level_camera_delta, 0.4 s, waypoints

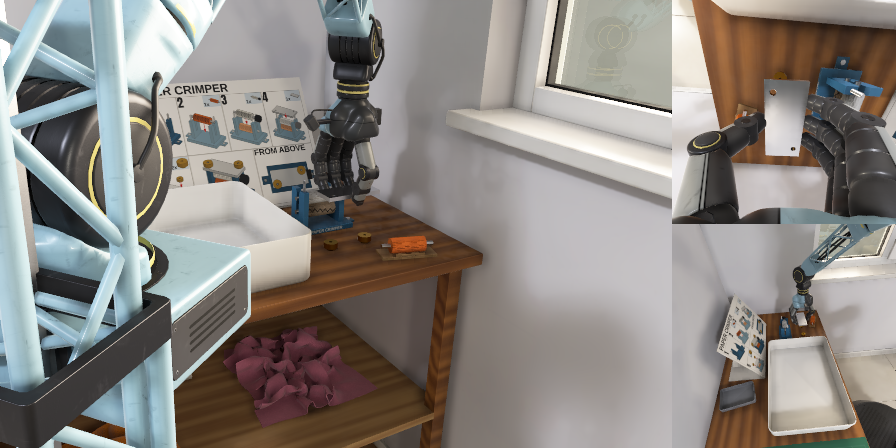R 41 405 1237, 0 100 -1, -54 1 84, 46, tips 0 -35 175, 30 35 178, 0 35 178, -30 34 178. Camera 522, 2 36 93, 100 -4 0

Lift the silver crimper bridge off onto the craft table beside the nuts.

R505569492500500500485t500519495i500489498m500489498r500489498
